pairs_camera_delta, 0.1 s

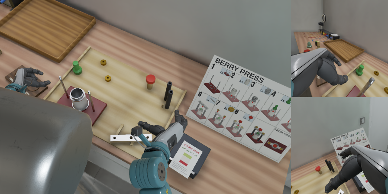R 43 67 779, -31 -35 89, 94 -23 24, 96, tips 15 -12 123, 21 106 124, 4 106 125. L -389 -74 984, 54 -6 84, 65 67 -37, 23, tips 15 -20 124, 16 -72 125, 6 -43 74. Camera 960, 5 -51 -86

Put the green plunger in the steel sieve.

R: position x=+0 y=+0 z=+0 | L: position x=-19 y=-38 z=+30 rotation rx=+0.0 ry=+4.6 rz=+6.3 grip=+2 thumb thumb_x=-1 thumb_y=+1 thumb_z=+0 index index_x=+0 index_y=-3 index_z=+0 middle middle_x=+0 middle_y=+0 middle_z=+1
